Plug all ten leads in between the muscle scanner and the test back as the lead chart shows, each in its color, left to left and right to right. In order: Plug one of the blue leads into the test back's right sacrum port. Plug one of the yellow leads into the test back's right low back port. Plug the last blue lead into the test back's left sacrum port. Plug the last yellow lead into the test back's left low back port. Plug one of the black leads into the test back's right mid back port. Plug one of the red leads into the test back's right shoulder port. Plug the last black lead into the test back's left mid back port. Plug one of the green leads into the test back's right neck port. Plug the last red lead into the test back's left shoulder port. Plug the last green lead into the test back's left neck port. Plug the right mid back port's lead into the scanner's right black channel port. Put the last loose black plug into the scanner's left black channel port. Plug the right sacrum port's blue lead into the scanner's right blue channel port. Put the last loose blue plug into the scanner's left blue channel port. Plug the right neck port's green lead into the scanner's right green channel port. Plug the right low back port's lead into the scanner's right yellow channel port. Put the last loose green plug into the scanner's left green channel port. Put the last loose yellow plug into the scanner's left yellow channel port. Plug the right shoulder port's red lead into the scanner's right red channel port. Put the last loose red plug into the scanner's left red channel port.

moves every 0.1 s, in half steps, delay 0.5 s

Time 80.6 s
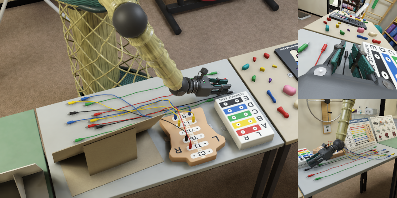C548 R570856585589535530531500405020e475726539

R508506498
R510506499
R508506499
R507508502
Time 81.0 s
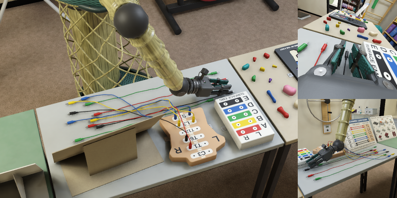C548 R570856585589535529531500405020e475726539

R505508503
R507508502
R507508502
R507508502
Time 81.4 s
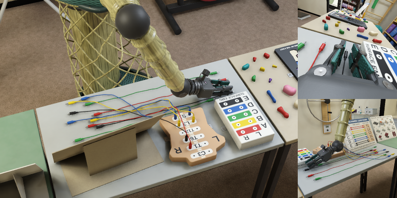C548 R572857585589535530531500405020e477727540

R507508502
R505508503
R500500500
R498500501
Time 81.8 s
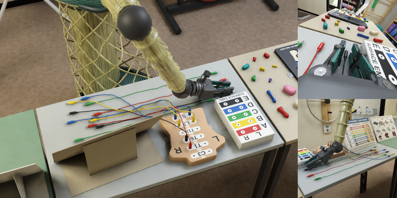C548 R573859585589535530531500405020e478729540

hold
hold
hold
hold
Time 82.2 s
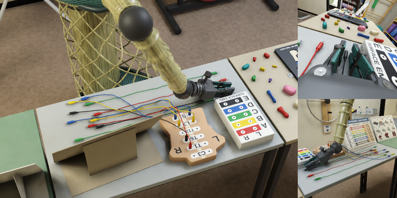C548 R574860585589535530531500405020e479730540

R500500500500500500480
hold
hold
hold
R501496502
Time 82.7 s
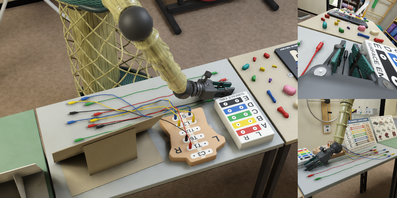C548 R574860585589535529531500405020e479730540

R500476500
R496454495499500503500
R493438485495504516500e462426493
R488432476491506530500
R480436464488508542500
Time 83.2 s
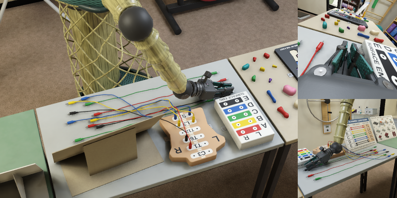C548 R574860585589535529531500405011e479730540

R472448452486510549500
R466458441486512553500
R458466429487512557500
R454474422487512559500
